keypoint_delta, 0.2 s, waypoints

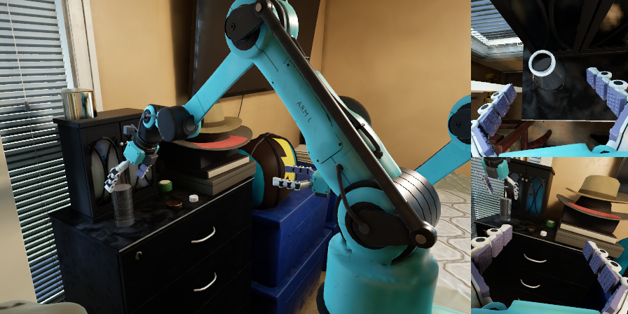R 139 347 961, -90 0 43, 43 0 90, 116. L -338 355 914, -52 82 25, 44 0 90, 116. Camera 498, 0 29 96, 100 0 0

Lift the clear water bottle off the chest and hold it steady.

R501500500499499499499499499 L489518506
